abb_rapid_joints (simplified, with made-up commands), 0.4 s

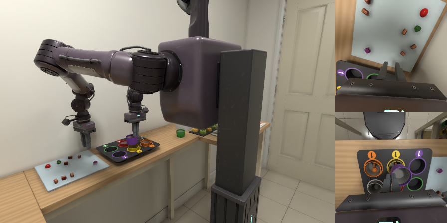R joints 96 14 -106 96 -72 5 170, 440 6 102, -1 6 -100, -3 100 6, 3. L joints 103 31 -126 80 -63 16 60, 559 219 79, 0 -1 -100, 98 18 0, 21. Torso joints 795. Base. Camera -316 565 442, 66 -71 -23, -74 -68 -2
T_ROB_R: MoveAbsJ [95.6,14.3,-105.8,95.9,-71.5,4.6,169.8], v10, fine, tool0;
T_ROB_R: g_MoveTo 3.0;
T_ROB_L: MoveAbsJ [102.6,30.9,-125.7,80.1,-62.5,15.6,60.2], v10, fine, tool0;
T_ROB_L: g_MoveTo 20.5;
Set_torso [795.2];
Set_base [0.0,0.0,0.0];

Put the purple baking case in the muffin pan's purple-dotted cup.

T_ROB_R: MoveAbsJ [93.4,0.9,-105.3,84.7,-70.8,4.7,172.7], v300, fine, tool0;
T_ROB_R: g_MoveTo 0.1;
T_ROB_L: MoveAbsJ [99.8,37.9,-124.7,72.6,-64.4,15.7,22.2], v300, fine, tool0;
